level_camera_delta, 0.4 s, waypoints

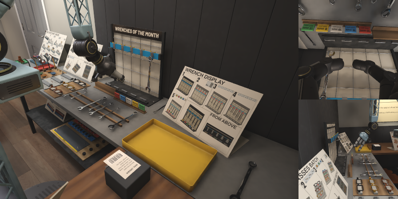R -169 413 987, 42 75 50, -76 -1 65, 18, tips 0 -22 158, 30 124 157, 0 19 160, -30 122 159. Camera 1437, 1 48 88, 100 -3 0

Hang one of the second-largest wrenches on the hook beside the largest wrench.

R368565472458498542499t500500500i500500501m500500500r500504496
